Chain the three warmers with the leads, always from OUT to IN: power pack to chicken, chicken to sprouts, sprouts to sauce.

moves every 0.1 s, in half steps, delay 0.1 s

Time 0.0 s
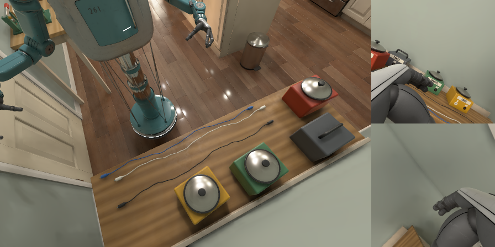C563 R327630318590523463460509409096t515488623i521606624m504606625e312631427 L506644439450523417416511554096t515512623i521394624m504394625e451622529

hold
Lm500502500
Li498500500m500519499
Li496500500m500544485
Li495500500m501555462
Lm502542456
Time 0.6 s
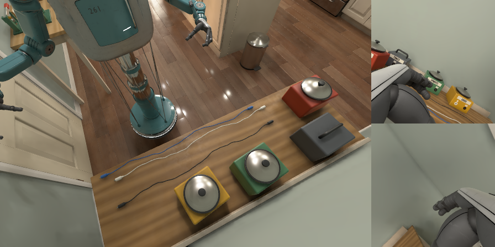C563 R327630318590523463460509409096t515488623i521606624m504606625e312631427 L506644439450523417416511554081t515512623i518394624m504438610e451622529

Li498500500m502518468
hold
Lm500501494
Lm500500496
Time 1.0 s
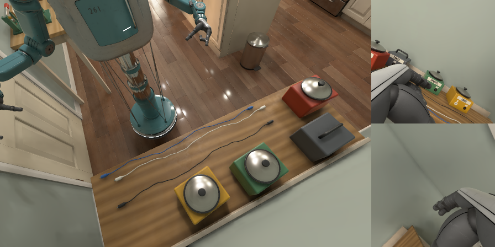C563 R327630318590523463460509409096t515488623i521606624m504606625e312631427 L506644439450523417416511554072t515512623i516395624m506456578e451622529

Rm500498500
Ri498500500m500481499 Lm500500498
Ri496500500m500456485
Ri495500500m501445462
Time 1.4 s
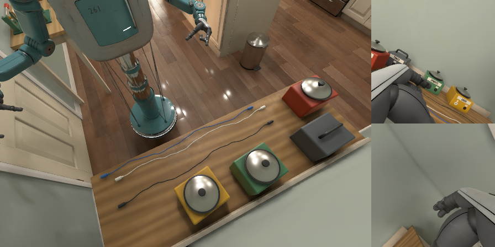C563 R327630318590523463460509409092t515488623i519605624m504585623e312631427 L506644439450523417416511554072t515512623i516395624m506456574e451622529

Rm502458456
Ri498500500m502482468
hold
Rm500499493
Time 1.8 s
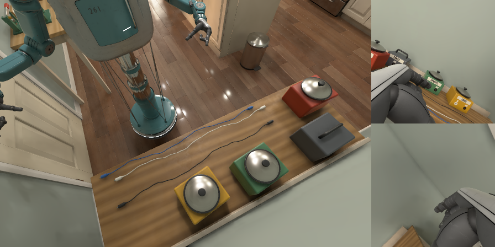C563 R327630318590523463460509409071t515488623i516605624m506544579e313631427 L506644439450523417416511554072t515512623i516395624m506456574e451622529

hold
R500504500m500500497 L500504500
R500512500e500512500 L500512500e492520491
R500524500e497524500 L500524500e487536484
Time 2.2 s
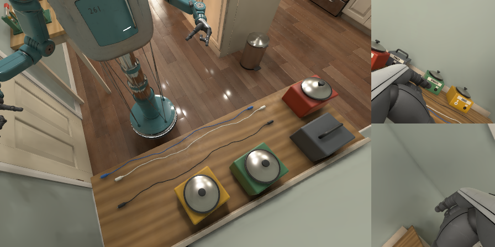C563 R327631318590523463460509409072t515488623i516605624m506544575e313631427 L506644439450523417416511554072t515512623i516395624m506456574e451622529

R500536500e497536500 L500536500e489548485
R500546500e500542500 L500544500e490552484
R500554500e503544500 L500554500e491554482
R500552500e503542500 L500552500e493550484
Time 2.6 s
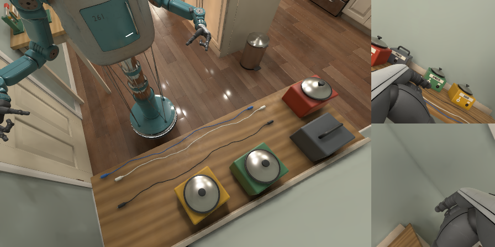C563 R327639318590523463460509409072t515488623i516605624m506544574e312637427 L506653439450523417416511554072t515512623i516395624m506456574e449632525

R501546498e503542500 L500546500e496546489
R500542500e501542498 L500544500e496544492
R500542500e500542500 L500544500e496544492
R500544500e500540500 L500542500e496544492
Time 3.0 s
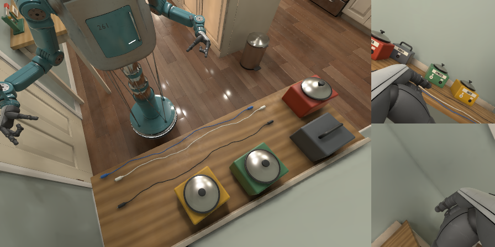C563 R327651318590523463460509409072t515488623i516605624m506544574e313649427 L506664439450523417416511554072t515512623i516395624m506456574e447644522

R500544500e501540498 L500542500e496544492
R500540500e501540498 L500540500e496542492
R500538500e501540498 L500540500e496542492
R500542500e501540498 L500542500e496542492
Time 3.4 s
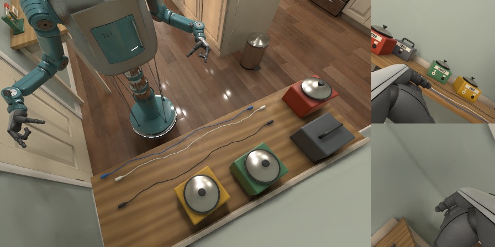C563 R327658318590523463460509409072t515488623i516605624m506544574e313655427 L506672439450523417416511554072t515512623i516395624m506456574e447651521

R500542500e501540498 L500542500e496542492
R500540500e501540498 L500540500e496542492
R500542500e503540500 L501542498e498542490
R500542500e503540500 L501540498e498542490
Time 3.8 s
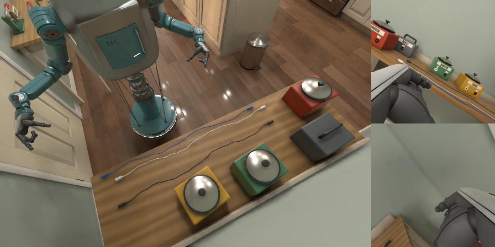C563 R327668318590523463460509409072t515488623i516605624m506544574e314666427 L506682439450523417416511554072t515512623i516395624m506456574e446663518

R500536500e501540498 L500536500e496540492
R500526500e498536499 L499528502e494538495
R500514500e497522500 L500516500e495526493
Re500508500 L500504500
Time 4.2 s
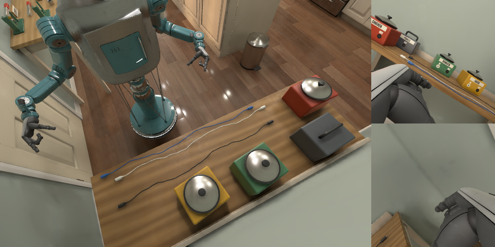C563 R327674318590523463460510409072t515488623i516605624m506544574e314672427 L506688439450523417416511554072t515512623i516395624m506456574e445669517

hold
hold
hold
R500502500
R500500500t500502501i500498501 Lt500498501i500502501
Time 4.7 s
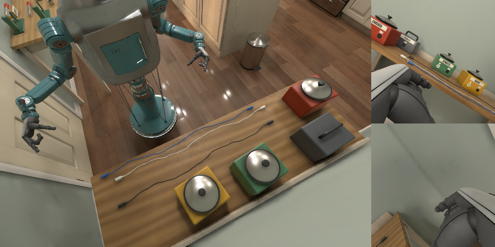C563 R327674318590523463460509409072t515488623i516605624m506544574e314673427 L506688439450523417416511554072t515512623i516395624m506456574e445670517

R505496497495498506500t500507501i499493501 L507494495501502493500t500493501i499507501e512498507
R514490493490496512500t500512501i499489501 L515486489501504483500t500488501i499511501e528492520
R520484488484492520500t500513501i500488500 L521478481504506473500t500487501i500512500e544484528
R524480486480490525500t500510501i500487493 L525470476504506467500t500490501i500513493e548486524
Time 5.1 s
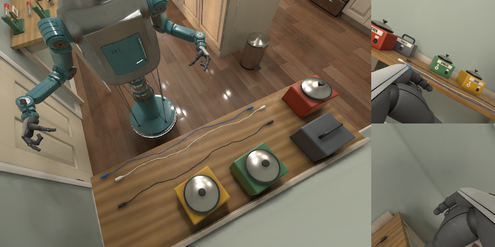C563 R328673317589526463461502408059t515495624i515596625m506544574e314673426 L508686438450528418418517555060t515505624i515404625m506456574e448669519

R525478485479490529500t500505499i500487486 L527466473504506464500t500495499i500513486e542500503
R528478484479490529500t500501498i501488484 L528468472505506463500t500499498i501512484e537512486
R530476483477488528500t500505493i501490489 L528466472505508463500t500495493i501510489e538512485
R528476484477488528500t500509486i501490495 L529466474505508463500t500491486i501510495
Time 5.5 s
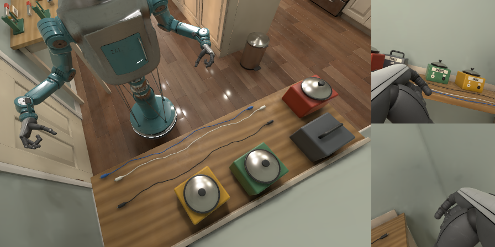C563 R334669314585539465470480407042t515504624i516578610m506544574e314674422 L514680432456544422429536560042t515496624i516422610m506456574e457669520

R528476484476490529500t500511483i501492499 L527468476505508463500t500489483i501508499
R528478484477490528500t501510487 L527468473505508463500t501490487
R527478486477490528500t501510494 L527468473505506463500t501490494
R527478486477490528500t501508499 L527468473505506463500t501492499
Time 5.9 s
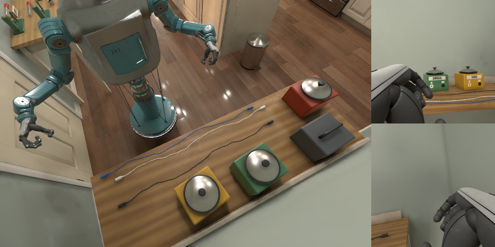C563 R340663310578551463486457411023t516519607i517569608m506544574e313673417 L522672426467560427447552567023t516481607i517431608m506456574e469670518

R528478484477488528500t500504499i501493498m500500499 L527468473503508461500t500496499i501507498m500500499
R528478484477488528500t500497500i500499500m500499500 L526468472502508463500t500503500i500501500m501500500
R530478486479490529500t500502499i500501500 L526468472504508464500t500498499i500499500m500500501
R530478486479490529500 L526468475505506463500t501492498i501505498m500500499
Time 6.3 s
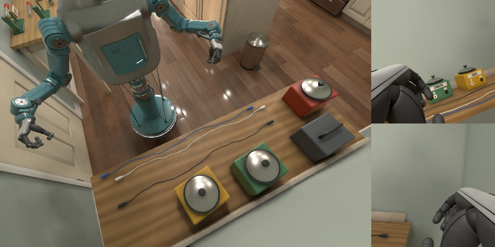C563 R346659307569560460504442419019t517521607i517567607m506543574e311672411 L528666420481569430467562571019t517479607i517433607m507457574e479669515

R530478486477490528500 L527470473505506463500t500499500i500498500m499500500
R530478486477490528500m500501500 L528470472506506464500t500499500
R531478484479490529500 L530470470506506464500m500500501
R534480484479490532500 L530472470506506464500
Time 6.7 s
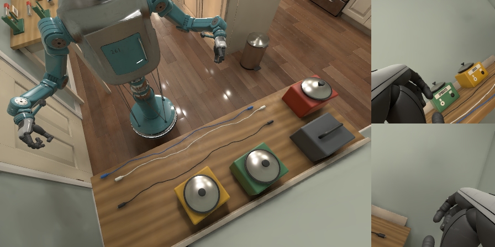C563 R352655304558567454523432430016t517525606i517569608m506544574e309670405 L535660415497575434488565575016t517475606i517432607m506457574e490666512

R537482484479490532500 L531472469508506462500
R538482482482490532500 L535472467509504464500
R541482479482492532500 L538476464511502465500
R543486479483492533500 L539478462511502465500
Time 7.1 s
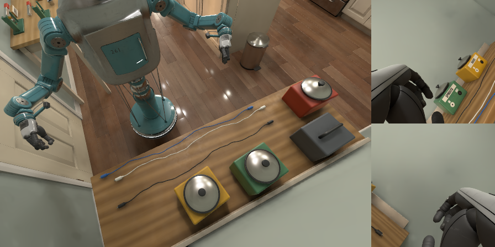C563 R360651299545572448544431443016t517525606i517569608m506544574e306667397 L543654408516578439507560579016t517474606i517431607m506457574e501661508

R546488478485494534500 L543478457512500466500
R550490477489496535500 L546482453514498467500
R558496473494500536500 L553488448517492473500
R565502471498504537500e531484424 L557496443519488477500
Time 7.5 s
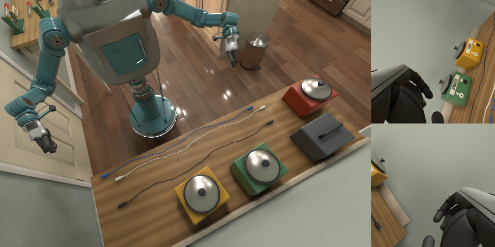C563 R369649295530577443561439450016t517525606i517569608m506544574e306663388 L552651400532578447519550585016t517474606i517431607m506457574e510654503

R568510468503510534500e551490422 L562504440521480484500
R566518466510516529500e566492422 L564514441524474493500
R562524468517520524500 L561522444522470502500
R560526471520522519500 L556528448519468508500
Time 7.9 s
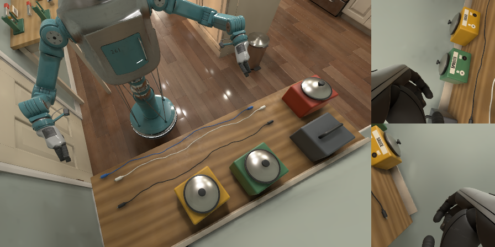C563 R382653288506583445569457442016t517525606i517569608m506544574e316660372 L566652388546582466509533594016t517474606i517431607m506457574e521645491

R557526474520522516500 L553530448517468511500
R554528475519522515500 L552530449518468512500
R549536475519524515500 L548536451520468511500
R546544476520524516500 L541544456520468511500
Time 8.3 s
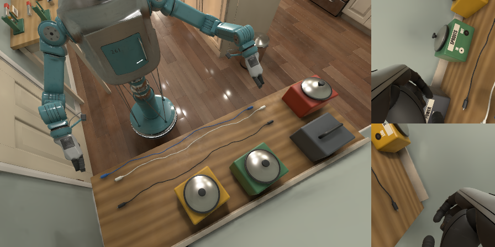C563 R393659283487590459562475425016t517525606i517569608m506544574e334659360 L578659379545589489484520597016t517474606i517431607m506457574e524645471

R538558482520524516500 L529560464518468512500
R526570487520522516500 L519574474517468511500
R514570493517518514500 L508576484516472508500
R505560497512514510500 L500564490512480507500
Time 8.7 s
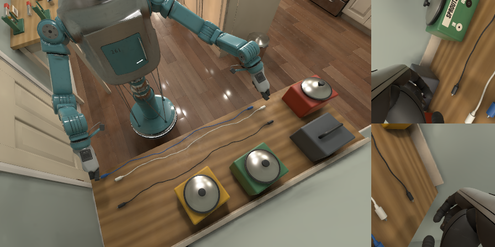C563 R399674280468592478548496413016t517525606i517569608m506544574e352657355 L584674374537592513459503591016t517474606i517431607m506457574e521642449

R503538500506508505500 L497540495506488505500
L496516499502496501500
R500500500500500500500
hold
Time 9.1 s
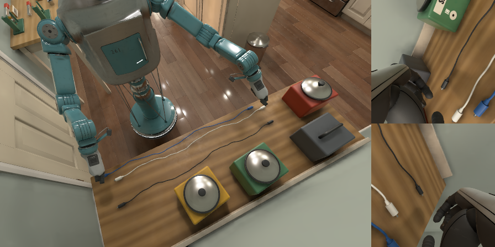C563 R400678280465592482545500411016t517525606i517569608m506544574e354657355 L584678373535592518455500589016t517474606i517431607m506457574e519643447

hold
hold
R493520502 L494520501
R483542504500502500500 L486544501
R474566507 L479568504
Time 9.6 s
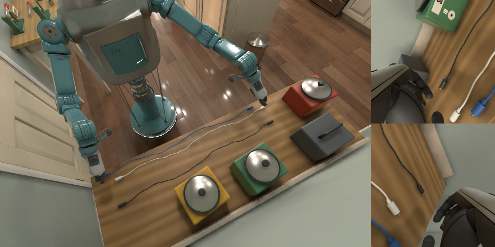C563 R398683281465592482545500411016t517525606i517569608m506544574e353659357 L583683374534592518455500589016t517474606i517431607m506457574e518645447

R471576507501502498500 L476576504
R478566508501502498500 L482566503
R489546504 L492546501
R499534502 L499536502
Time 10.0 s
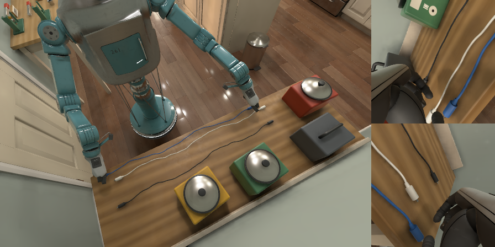C563 R393696282465592483544500410016t517525606i517569608m506544574e349663361 L579696374535592518455500589016t517474606i517431607m506457574e515651449

R502532501 L499532502
R500532500 L498530499
R500530500 L498528499
R500526500 L500524500
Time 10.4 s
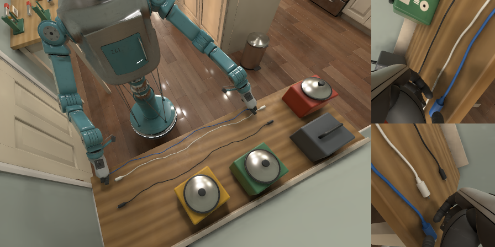C563 R394702282465592483544500410016t517525606i517569608m506544574e349665363 L579702374535592518455500589016t517474606i517431607m506457574e514652448

R500518500 L502518501
R500510500 L500510500
L500510500
Li500500501
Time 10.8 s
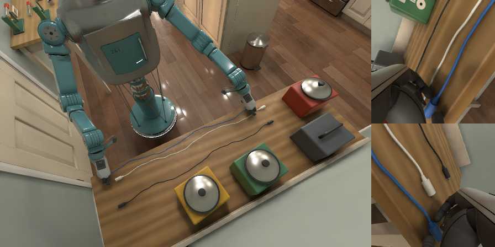C563 R394704282466592483544499410016t517525606i517568607m506544574e349665363 L579704374535592517455501589016t517474606i517432606m506457574e513652448

hold
Rt501500501i500501502 Li500500502
R500506503t501505500i500496501 L499508502t501496501i500504502
L499506502i500504501
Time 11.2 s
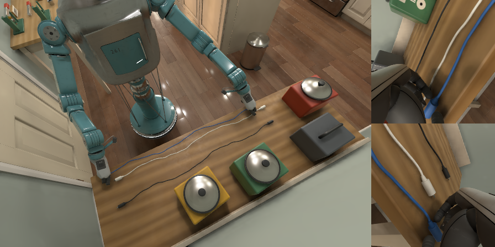C563 R394704282466592483544499410015t517526606i517568607m506544574e349665363 L579704374535592517455501589015t517474606i517433607m506457574e513652448

R500506503 Lt501496500i501504500
Rt500502500i500496500 Li501505500
Ri500496501 Lt500498500
Rt500502501i500496501 Lt500498500i500504501
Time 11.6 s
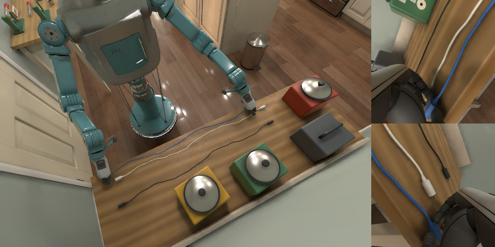C563 R394704282466592483544499410008t517530606i518564607m506544574e349665363 L579704374535592517455501589008t517470606i518437607m506457574e514653448

Ri500496501 Lt500497500i500504501
Rt500503500i500495500 Li500504501
Rt500503500 Lt500497500i500504500
Rt500503500i500495501 Lt500501500i500501500
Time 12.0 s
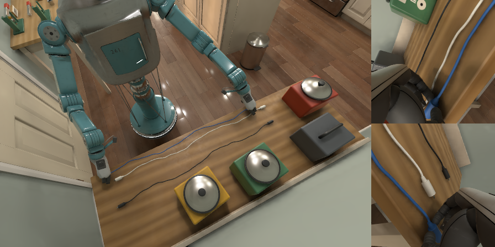C563 R394704282466592483544499410004t517533606i518560607m506544574e349665363 L579704374535592517455501589004t517467606i518440608m506457574e514652448

R497500503t501502498i501497498m500500499 L499502504t501492496i501508496m500500498
R497492503t502511494i502489494m500500497 L499492504t502484491i503516491m500500497
R490474515t503519488i504483488 L492474516t503478487i504520487m500500497
R481452536t502516491i503486491m500500497 L482454537t503482491i504517490m500500497
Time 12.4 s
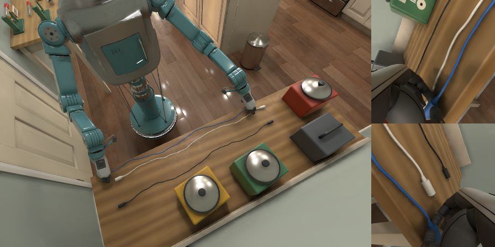C563 R394703283465592483544500410002t518534605i518558607m506544572e349665363 L579703374535592517455500589002t517465605i519441607m506457572e514653448

R479442560498496499500t501512495i503487494m500500497 L467444553498506499500t502487494i502514493m500500497
R489440574498486496500t501510496i502488494m500500497 L447440555497516497500t502490495i502512494m500500497
R503446572496478492500t501513494i502486492m500500497 L433448541494524498500t502487493i503514492m500500497
R518458564496472489500t502515492i501484490m500500497 L431460521493532496500t502485491i503516490m500500497
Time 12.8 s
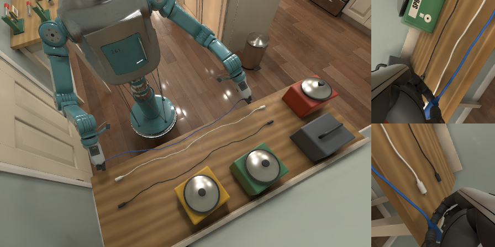C563 R391691295469593479550497413001t518535605i518558608m506544569e340667367 L570691384538592513462503592001t518465606i519442608m506457568e517655464

R526468550496468489500t502517490i504482488m500500497 L432474507491536495500t502482490i503517489m500500497
R530476540495470491500t503519489i505481487m500500497 L436480499490536497500t503480488i504519487m500500497
R529478537495472491500i504481487m500500497 L437482495490536497500t503480487i504520486
R532480537496470489500t502515492i503484490m500500497 L441482493488536495500i504520486m500499498
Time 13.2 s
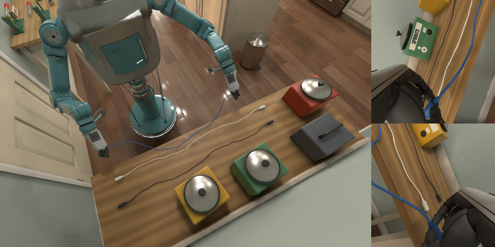C563 R397684306483594469569489428001t518535605i518558607m506544565e331668372 L554685385542590494490511599001t518465605i518442608m506456564e517654481

R532480537495468488500t501511495i502488493m500500497 L441484493488536495500t502481489i504519488
R532482537495468488500t501508497i502490495m500501498 L440486495491536495500i504519487
R532482537495470488500i502490494 L440486495491536495500t502483490i504517488m500499499
R532480534495470488500 L441486493490536497500t502487493i503514491
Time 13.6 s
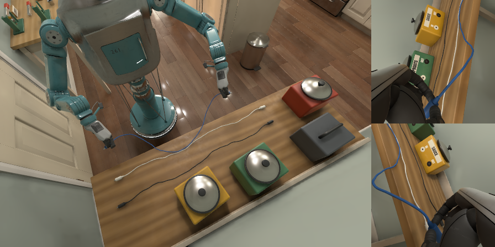C563 R405679314499593463582480446002t518534606i518558608m506545562e326668374 L542681383542588476517518597001t517464605i519442608m506455563e518652488

R532480534496468489500 L441484493490536497500t502490495i502511493m500499499
R533482535496468489500 L441484493489536494500t501491496i502511494
R533482535495468488500 L441486493489536494500t501491496i502510495
R533480535495468488500 L441486493490536497500
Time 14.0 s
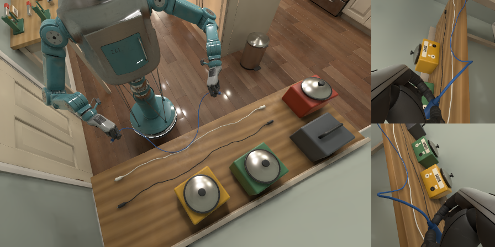C563 R411676320513591462589472464002t518534606i518558608m506545562e324666374 L530678381538584461539524589003t518465606i518442608m506454562e519649491

R532480534495470488500 L444484493490536497500t501490495i502510494
R532480534495470488500 L444484493490536497500t501491495
R532482534495468488500 L444484493489536494500
R532482534495468488500 L442484492489536494500
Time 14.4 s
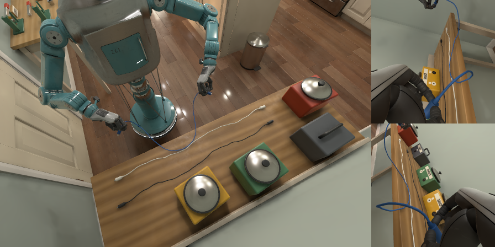C563 R420671329532587463592462490002t518534606i518558608m506545562e320664373 L516674378527579444564528571003t518466605i518442608m506454562e522644492

R533482532495468488500 L442486492489536494500i502509495
R533480532495468488500 L442486492490536497500
R533480532496470489500 L442484492490536497500
R532482534496470489500 L442484492489538494500
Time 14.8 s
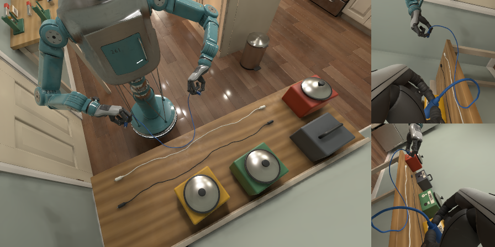C563 R427667336547583469588454512002t518534606i518558608m506545562e320661369 L503671376514573433581530550003t518466605i519442608m506454562e522645489

R530484530496472489500 L449486492491534495500
R524488525496476492500 L459490493493526496500
R516490515497484495500 L473494496494518498500
hold
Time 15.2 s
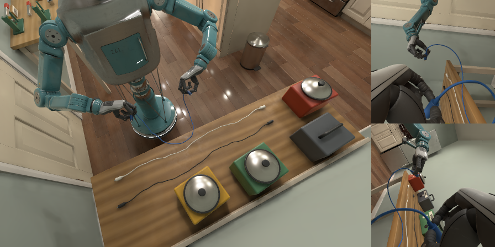C563 R432664341556579475582450527002t518534606i518558608m506545562e322660367 L495669374503569428590530532003t518466605i519442608m506454562e521648485

R502500501 L498498499500502500500
hold
hold
R500500500
B502503502
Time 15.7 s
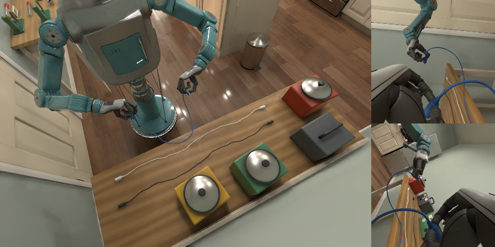C563 R433663341557578475581450529002t518534606i518558608m506545562e323660367 L494668374501569427591530530003t518466605i519442608m506454562e521649484

B506509504
B511516507
L504502501 B516522511
B520528514
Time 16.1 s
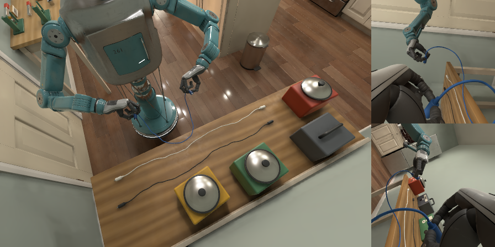C563 R441663342558578476581449530002t518534606i518558608m506545562e333660364 L501668375503569427590530532003t518466605i519442608m506454562e528649486

B524533516
B527538518
B529543521
B532547523
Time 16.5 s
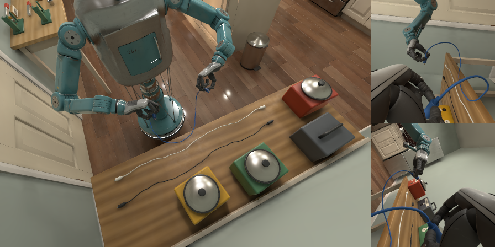C563 R462663342559578479580449533002t518534606i518558608m506545562e351660360 L521668378506569428589530536003t518466605i519442608m506454562e541649490

B535551524
B537553526
B538555527
B538556527
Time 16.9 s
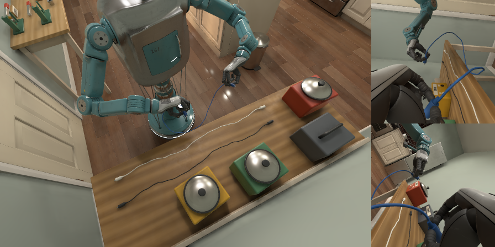C563 R503663346560578484576450540002t518534606i518558608m506545562e395660354 L558668387512569428585530543003t518466605i519442608m506454562e571649502

B539557527
B539557528
B538556527
B537555526
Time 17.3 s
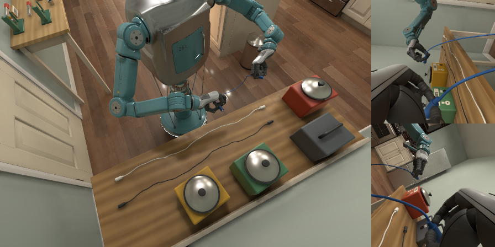C563 R538663352561578489573450546002t518534606i518558608m506545562e425660352 L590668398517569430582530549003t518466605i519442608m506454562e591649511

B536552525
B534549524
B531545522
B528541520
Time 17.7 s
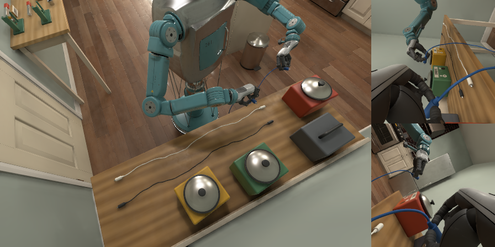C563 R578664363562578494569450552002t518534606i518558608m506545562e469660353 L626668413523569431577530556003t518466605i519442608m506454562e620649527

B525536518
B522531515
B518525512
B513519509
